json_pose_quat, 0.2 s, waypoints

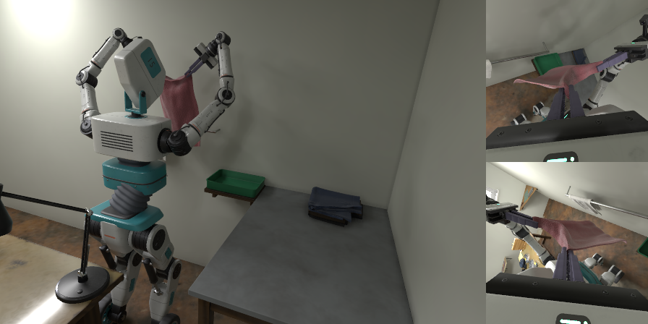R 374 -98 667, -6 73 -69, 29 -65 -71, 3. L 372 103 666, 12 -74 -67, -28 -67 69, 11. Base. Camera -1054 -901 751, 90 29 -32, 33 -94 6
{"right": {"position": [0.374, -0.098, 0.667], "rotation": [0.395, -0.906, -0.146, -0.032], "gripper": 0.003}, "left": {"position": [0.372, 0.103, 0.666], "rotation": [0.392, 0.907, -0.106, 0.113], "gripper": 0.011}, "base": [0.000, 0.000, 0.000]}

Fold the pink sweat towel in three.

{"right": {"position": [0.374, -0.098, 0.705], "rotation": [0.395, -0.906, -0.145, -0.032], "gripper": 0.000}, "left": {"position": [0.372, 0.103, 0.704], "rotation": [0.393, 0.907, -0.106, 0.113], "gripper": 0.006}, "base": [0.000, 0.000, 0.001]}
